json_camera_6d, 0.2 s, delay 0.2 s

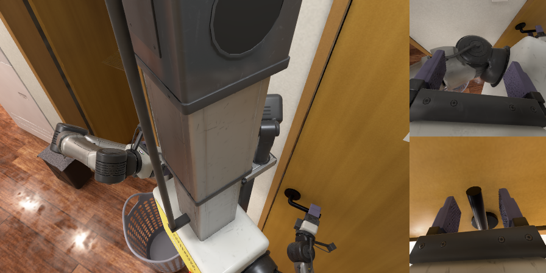R 431 303 1062, 48 -67 57, 2 66 75, 63. L -132 61 798, 57 -6 82, 71 54 -46, 94. Base. Camera 1957, -1 -65 -76
{"right": {"position": [0.431, 0.303, 1.062], "rotation": [0.877, 0.353, -0.327, 0.017, 0.656, 0.754], "gripper": 0.063}, "left": {"position": [-0.132, 0.061, 0.798], "rotation": [0.417, -0.840, -0.348, 0.708, 0.540, -0.456], "gripper": 0.094}, "base": [0.000, 0.000, 0.000]}

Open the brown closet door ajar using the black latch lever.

{"right": {"position": [0.435, 0.299, 1.067], "rotation": [0.875, 0.356, -0.329, 0.017, 0.656, 0.754], "gripper": 0.005}, "left": {"position": [-0.132, 0.062, 0.797], "rotation": [0.417, -0.840, -0.348, 0.708, 0.540, -0.456], "gripper": 0.094}, "base": [0.000, 0.000, 0.000]}
